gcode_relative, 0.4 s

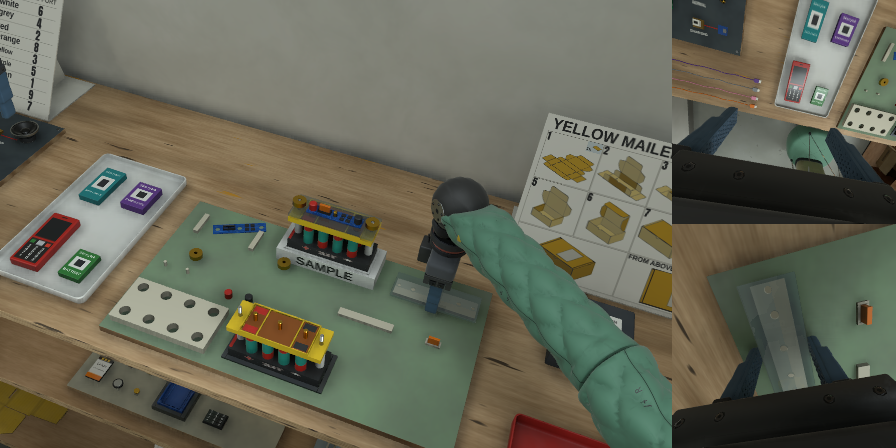R 895 -271 835, 0 0 -100, -100 2 0, 57. L 748 477 1112, 0 0 -100, 0 -100 0, 110. Camera 122 -286 1689, 70 19 -69, 33 -94 7

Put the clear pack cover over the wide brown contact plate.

T1 G91 G1 X0.5 Y0.2 Z5.3 A0.2 B0.3 C0.0 S47.6
